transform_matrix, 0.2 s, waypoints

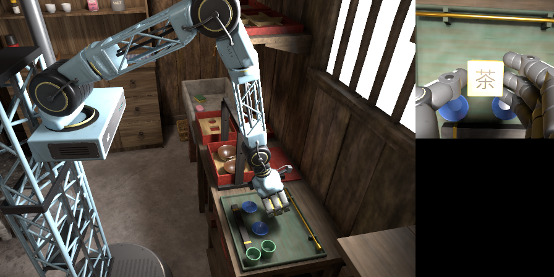R 736 -41 96, 34 4 -94, 13 -99 0, 46, tips 0 -34 175, 30 34 178, 0 35 178, -30 33 178. Base. Camera 448 -827 937, 4 83 -56, 100 -5 -1
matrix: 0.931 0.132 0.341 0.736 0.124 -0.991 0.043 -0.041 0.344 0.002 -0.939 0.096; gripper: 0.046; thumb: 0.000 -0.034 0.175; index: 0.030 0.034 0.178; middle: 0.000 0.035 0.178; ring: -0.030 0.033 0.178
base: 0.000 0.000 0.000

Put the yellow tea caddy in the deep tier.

matrix: 0.932 0.132 0.338 0.690 0.125 -0.991 0.042 -0.009 0.341 0.004 -0.940 0.115; gripper: 0.031; thumb: 0.000 -0.021 0.172; index: 0.030 0.026 0.176; middle: 0.000 0.026 0.176; ring: -0.030 0.027 0.177
